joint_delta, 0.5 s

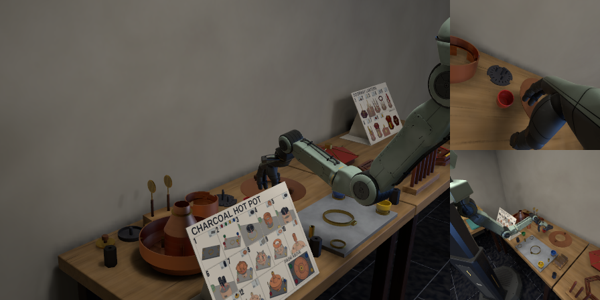R joints 47 25 79 -11 -69 18, 525 -500 93, -1 0 -100, 44 -90 -1, 78, tips 19 8 148, 31 104 150, 8 104 150, -14 49 80. Torso joints 654. Base. Camera 535 1250 872, 9 -94 -34, -99 -10 2

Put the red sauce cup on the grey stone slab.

R474587337510587492501t500500500i500500500m500499500r500500499 B500500500
